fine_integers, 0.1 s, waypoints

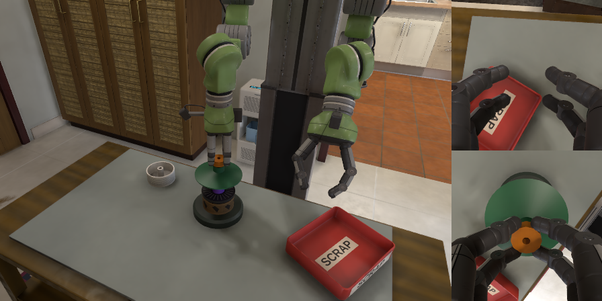R 563 -39 1038, 0 0 -100, -89 -45 0, 9, tips 19 -13 145, 18 12 145, -18 13 145, -18 -14 145. L 629 212 1083, 57 2 -82, 3 -100 0, 39, tips 18 27 146, 18 -27 147, -18 -27 147, -18 27 147. Base. Camera 1142 232 1467, -77 -34 -54, -41 91 2
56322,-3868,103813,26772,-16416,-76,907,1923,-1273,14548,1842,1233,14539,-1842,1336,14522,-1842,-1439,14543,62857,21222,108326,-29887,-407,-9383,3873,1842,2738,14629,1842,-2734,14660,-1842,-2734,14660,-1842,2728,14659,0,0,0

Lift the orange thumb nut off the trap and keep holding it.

56319,-3897,103865,31272,-2862,-29,0,1883,-446,14208,1842,-61,13966,-1842,44,14016,-1842,-101,13995,62846,21257,108234,-29899,-411,-9368,3904,1842,2736,14634,1842,-2707,14662,-1842,-2707,14662,-1842,2702,14661,-69,67,3
